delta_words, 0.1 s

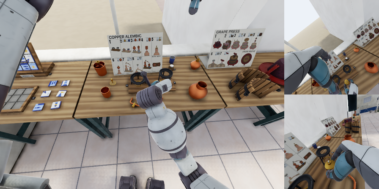R 96 488 428, -19 70 68, 97 1 26, 23, tips 22 29 153, 22 88 154, 9 56 78. L 131 76 385, 0 100 0, -9 0 -100, 119, tips 21 14 152, 30 -130 154, 6 -130 154. Base. Head 5 55. Camera 625, 0 82 58, 100 0 0

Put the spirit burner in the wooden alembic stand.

R left 49 down 25 near 12 cw 4 close 15t501509498i501491498m500500500 L right 0 tipaway 0 B500500500
